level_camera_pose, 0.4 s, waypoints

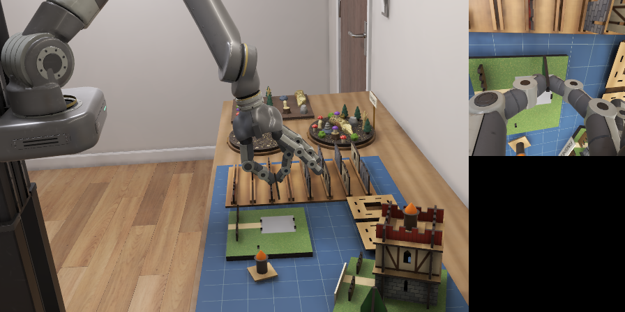R 53 510 1139, 24 97 -1, 97 -24 -3, 0, tips 0 -11 175, 30 103 172, 0 9 177, -30 100 174. Base. Camera 624, -3 37 93, 100 8 0
R513628535524597499597476497000t500500500i500500500m500500500r500500500 B500500500

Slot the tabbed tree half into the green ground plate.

R505628513534594499594466498000t500519490i500494503m500470483r500498501 B500500501
